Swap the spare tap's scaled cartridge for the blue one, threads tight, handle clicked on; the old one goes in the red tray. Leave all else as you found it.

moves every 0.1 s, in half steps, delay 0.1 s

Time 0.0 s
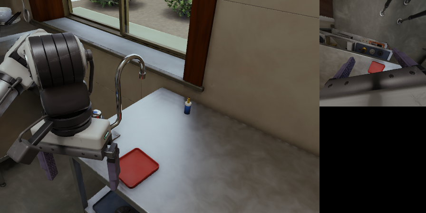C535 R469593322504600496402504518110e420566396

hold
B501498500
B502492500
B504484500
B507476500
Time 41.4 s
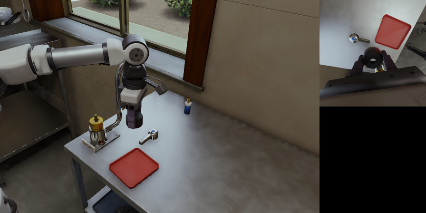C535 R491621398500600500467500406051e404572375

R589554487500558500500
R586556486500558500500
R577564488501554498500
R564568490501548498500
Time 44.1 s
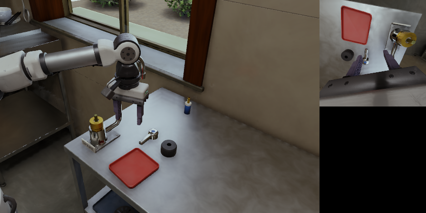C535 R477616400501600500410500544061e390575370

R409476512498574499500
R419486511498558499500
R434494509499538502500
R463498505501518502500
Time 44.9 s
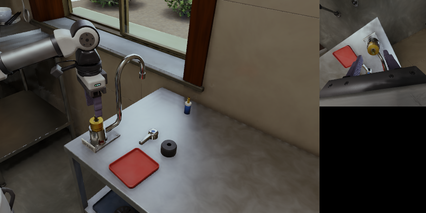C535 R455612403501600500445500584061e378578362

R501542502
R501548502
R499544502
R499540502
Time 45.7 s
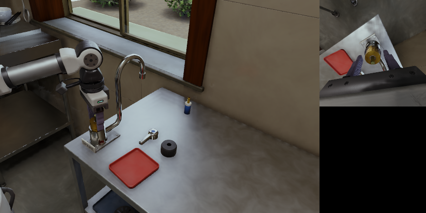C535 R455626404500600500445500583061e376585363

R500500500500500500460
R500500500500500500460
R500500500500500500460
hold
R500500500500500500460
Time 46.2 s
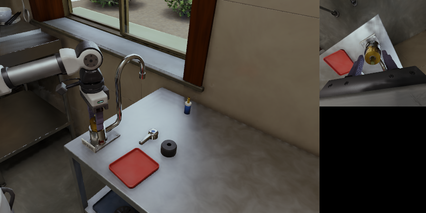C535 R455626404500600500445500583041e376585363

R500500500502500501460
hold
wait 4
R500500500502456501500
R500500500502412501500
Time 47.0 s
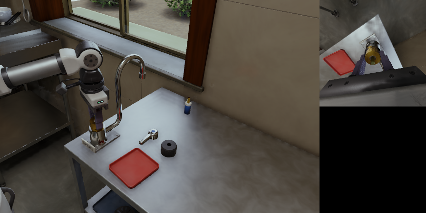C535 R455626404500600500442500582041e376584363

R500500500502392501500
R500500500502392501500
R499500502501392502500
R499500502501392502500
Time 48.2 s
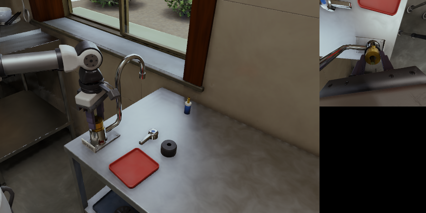C535 R456625404500600500496500400041e377568358

R498498499499392502500e501502502
R496498499499400502511e499510504
R496500499499436502500
hold
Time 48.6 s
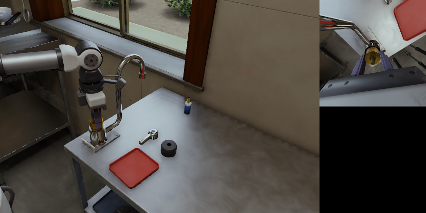C535 R456625404500600500557500418041e377569358

hold
hold
R502500501500500500500
hold
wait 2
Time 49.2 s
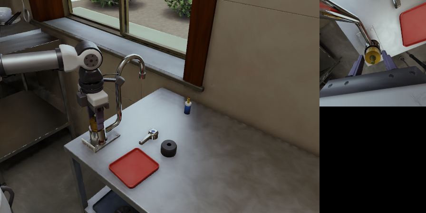C535 R455625404500600500560500420052e377569358

R500500500500544500500
R500500500500590500500
R500500500498608499500
R500500500498608499500
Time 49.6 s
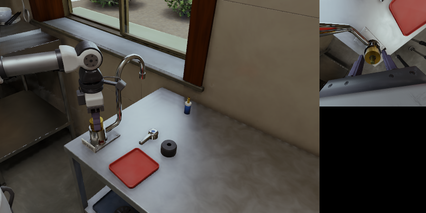C535 R455625404500600500513500401052e376573359

R500500500500608500500
R500500500500608500500
R500500500498608499500
R500500500498608499500
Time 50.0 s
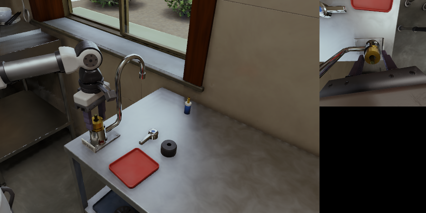C535 R455625404500600500438500422052e376579361

R500500500500608500500e501516504
R500500500500608500500e501490498
R500500500500606500500
R500500500498606499500
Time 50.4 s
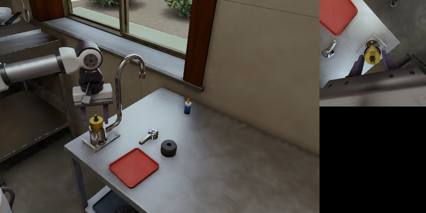C535 R455625404500600500400500490052e376581361

R500502500498608499500e502500501
R500500500500608500500e499486496
R500498500500608500500
R500500500498600499500
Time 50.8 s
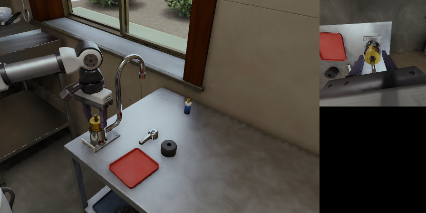C535 R455625404500600500424500565052e376581362

R500502500498564499500
R500500500500524500500
hold
R500500500502500501460
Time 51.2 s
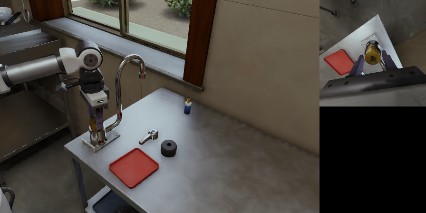C535 R455625404500600500445500584052e376583362

R500500500500500500460
R500500500500498500460
hold
R500500500500500500460
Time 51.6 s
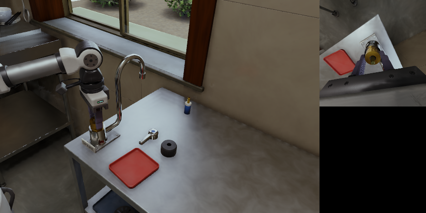C535 R455625404500600500445500583041e376583362

hold
R500500500500492500500
R500500500500456500500
R500500500502416501500
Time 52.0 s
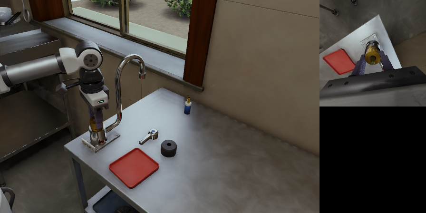C535 R455625404500600500428500569041e376582362

R500500500502396501500
R500500500502392501500e502468492
R500500500502392501500
R500500500501392502500
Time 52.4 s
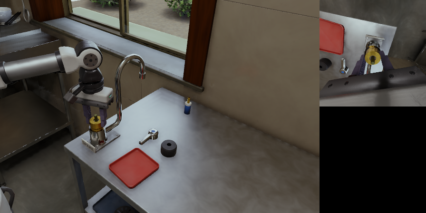C535 R455625404500600500400500507041e376577360

R500500500501392502500
R500500500501392502500
R500500500501392502500
R500500500501392502500
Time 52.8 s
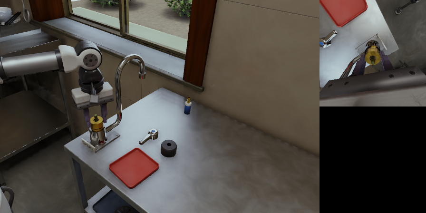C535 R456625404501600500426501433041e376571358

R500500500499392502500e505484497
R500500500499392502500e504494501
R500500500499392502500e504490499
R500500500499392502500e503502503
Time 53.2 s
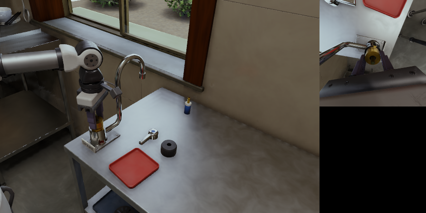C535 R456625404500600500496500400041e377567358

R500500500499392502500
R502500499500400500511e501508504
R502500499500436500500e498520508
R502500499500476500500
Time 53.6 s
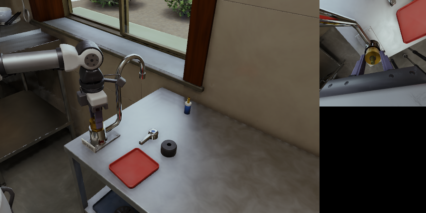C535 R456625404500600500560500420041e377569358

hold
hold
hold
hold
hold
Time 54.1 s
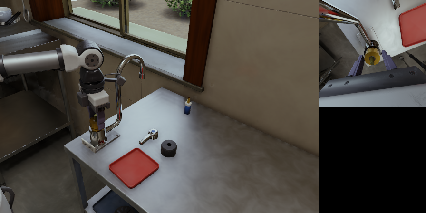C535 R456625404500600500560500420052e377570359

R500500500500544500500
R498500499500588500500
R498500499498608499500
R500500500498608499500
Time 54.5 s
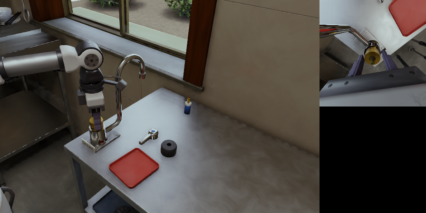C535 R456625404500600500503500400052e376574360

R500500500500608500500
R500500500500608500500
R500500500498608499500
R499500502498608499500
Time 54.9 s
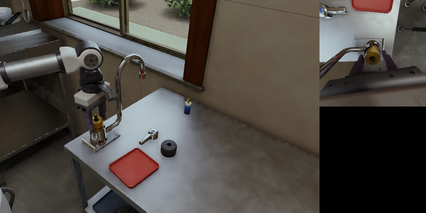C535 R456625404500600500438500422052e376580362

R498502501500608500500e499494498
R498500499500608500500
R498498499500608500500
R500500500498608499500e500500500
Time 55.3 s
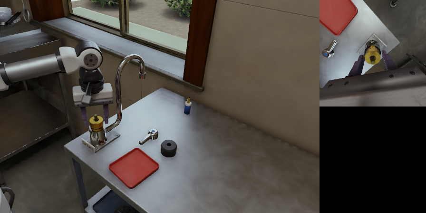C535 R455625404500600500400500491052e376582362

R500502500498606499500e499484496
R498500499500606500500
R500500500500608500500
R500500500498602499500
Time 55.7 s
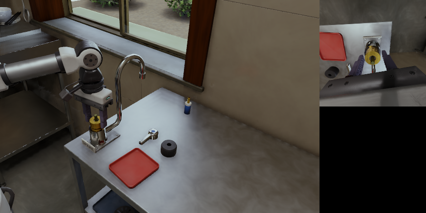C535 R455625404500600500430500572052e376582362

R500500500500564500500
hold
R500500500500504500500
R500500500500500500460
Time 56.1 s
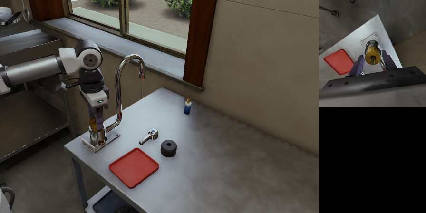C535 R455625404500600500445500584052e376584362

R500500500500500500460
R500500500500500500460
R500500500500500500460
R500500500500498500490
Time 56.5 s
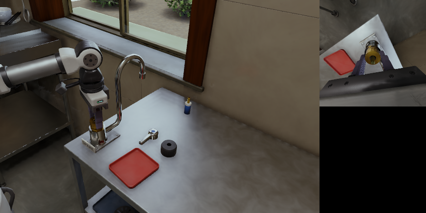C535 R455625404500600500445500584041e376584362

R500500500500498500490
R500500500500492500490
R500500500500456500500
R500500500500416500500
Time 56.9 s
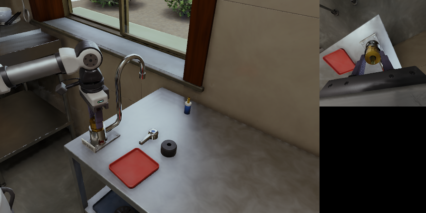C535 R455625404500600500434500575041e376583362

R500500500500396500500
R500500500500392500500
R500500500502392501500
R500500500501392502500e501464490
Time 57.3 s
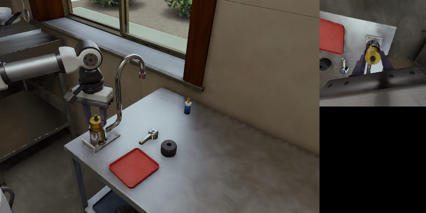C535 R455625404500600500400500507041e376578361

R500500500501392502500
R500500500501392502500
R500500500501392502500
R500500500499392502500
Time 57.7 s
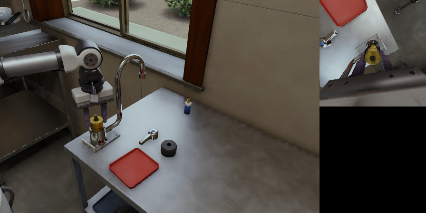C535 R455625404500600500426500433041e376571359

R500500500499392502500
R500500500499392502500e502496501
R500500500499392502500
R500500500499392502500e501500502
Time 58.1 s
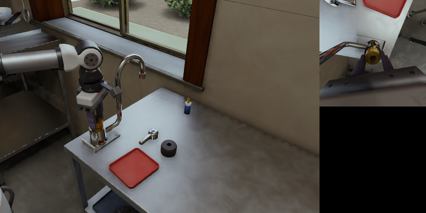C535 R456625404500600500496500400041e377568358

R501500498499392502500e501502502
R502500499499400502511
R502500499500436500500
R501500498500476500500
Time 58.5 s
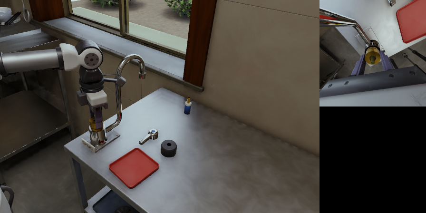C535 R456625404500600500560500420041e377567358

hold
hold
hold
hold
hold
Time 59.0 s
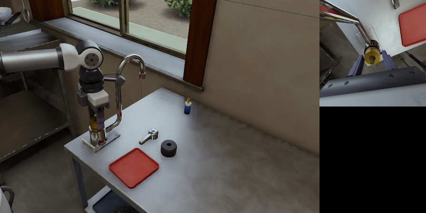C535 R456625404500600500560500420052e377566357

R500500500500544500500
R500500500500590500500
R500500500500608500500
R500500500500608500500
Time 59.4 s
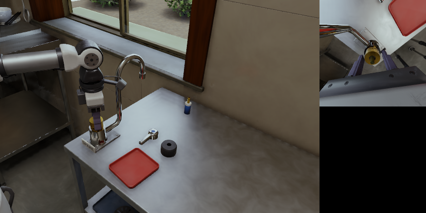C535 R456625404500600500513500401052e377571359

R500500500498608499500
R500502500498608499500
R499502502500608500500
R500500500500608500500
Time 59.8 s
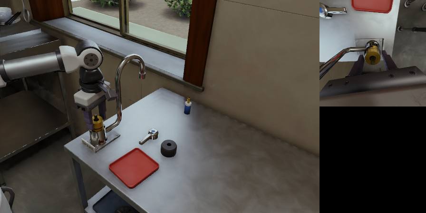C535 R455625404500600500437500422052e376578361

R500500500498606499500
R500500500498606499500e501516504
R500500500500608500500e501492498
R498500499500608500500
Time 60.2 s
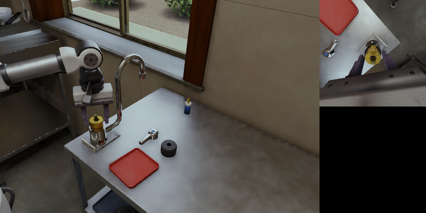C535 R456625404500600500400500490052e376581362

R498500499500608500500
R500502500498608499500
R500500500498608499500
R499500502500600500500
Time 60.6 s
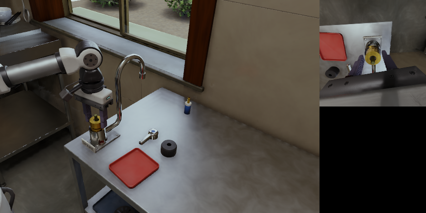C535 R455625404500600500430500572052e376585363

R500500500500564500500
R500500500500524500500
hold
R500500500500500500460
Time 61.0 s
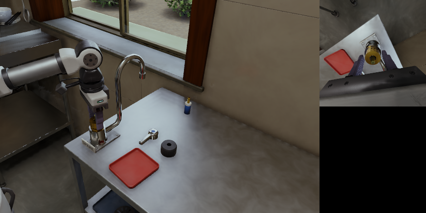C535 R455625404500600500445500584052e377587363

R500500500500500500460
R500500500500500500460
hold
R500500500500498500460
R500500500500498500490
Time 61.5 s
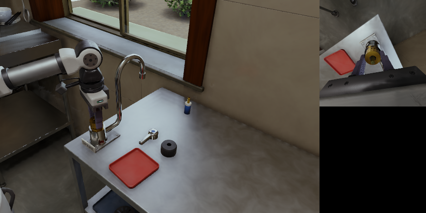C535 R455625404500600500445500583041e377587363

R500500500500492500490
R500500500500456500490
R500500500502416501500
R500500500502396501500e500472494
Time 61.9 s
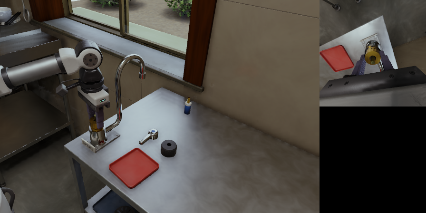C535 R455625404500600500422500562041e376585363

R500500500502392501500
R500500500501392502500
R500500500501392502500
R500500500501392502500
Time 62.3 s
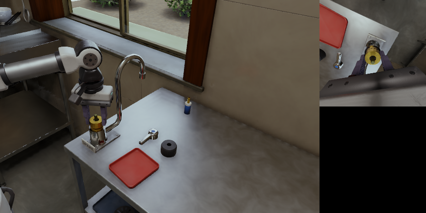C535 R455625404500600500401500487041e376579361

R500498500501392502500
R500498500499392502500
R500498500499392502500e507462492
R500498500499392502500
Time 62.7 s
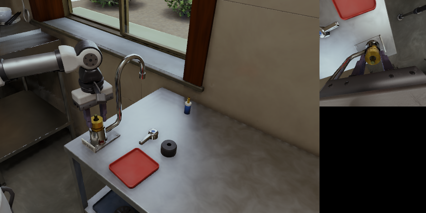C535 R456625404501600500449501414041e376573359

R500498500499392502500
R500498500499392502500
R500498500499392502500e504494501
R501498498499392502500
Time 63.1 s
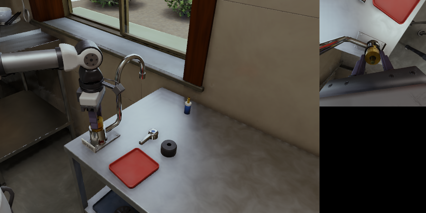C535 R456625404500600500516500401041e377568358

R502498499500400500511e500512506
R502498499500436500500e500520508
R502498499500476500500
hold
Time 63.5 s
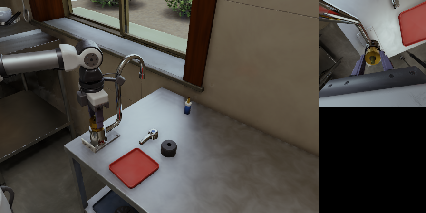C535 R456625404500600500561500420052e377570358

R500500500
hold
hold
hold
R500500500500544500500
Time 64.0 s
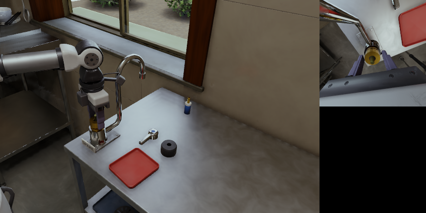C535 R456625404500600500558500418052e377570358

R500500500500588500500
R500500500500608500500
R500500500498608499500
R500500500498608501500
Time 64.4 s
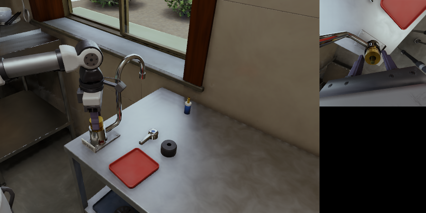C535 R456625404500600500493500400052e376576360

R498502499500608500500
R498502499500608500500
R498500499500608500500e501516504
R500500500498608499500e501492498
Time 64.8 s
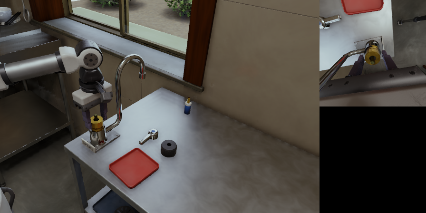C535 R455625404500600500423500436052e376581362

R500500500498608499500
R500498500500608500500
R500500500500608500500e499494498
R498500499498608499500e499484496
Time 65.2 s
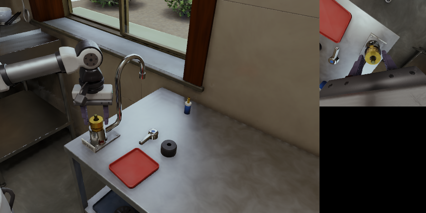C535 R455625404500600500401500511052e376581362

R498500499498606499500
R499502502500606500500
R499500502500600500500
R500500500500564500500
